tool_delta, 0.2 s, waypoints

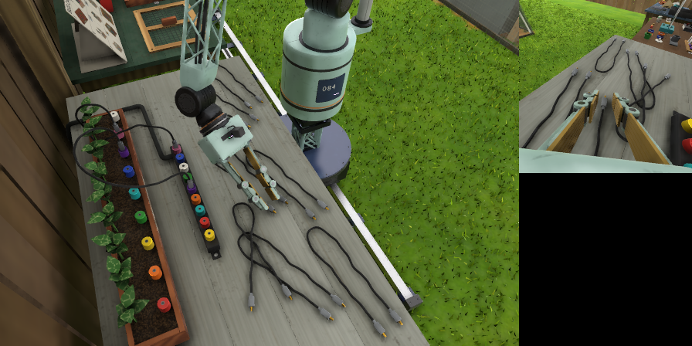R 17 883 606, 56 64 -52, -68 1 -73, 36. Camera 930, 0 79 62, 100 0 0

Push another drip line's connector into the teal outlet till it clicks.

R491500511498500500500
